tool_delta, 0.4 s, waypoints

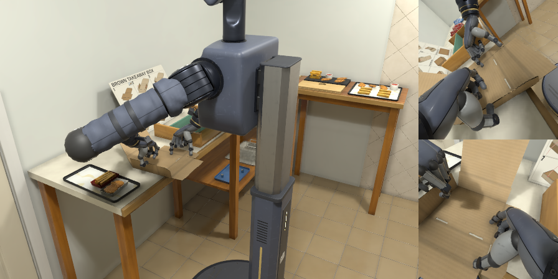R -137 708 1365, -7 87 -48, -90 15 40, 57, tips 15 -2 124, 14 96 125, 6 43 74, -10 40 66, -22 39 59. L -252 689 1242, 3 100 7, -49 8 -87, 20, tips 18 -24 103, 16 -74 108, 6 -44 74, -10 -40 66, -22 -39 60. Base. Camera 1591, -1 43 90, 100 2 0

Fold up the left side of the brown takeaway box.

R496500508504500501499t500500500i501499501m500499500r500500500l500500500 L499469515500501500503t500504503i499500500m499501500l501500500 B500500499
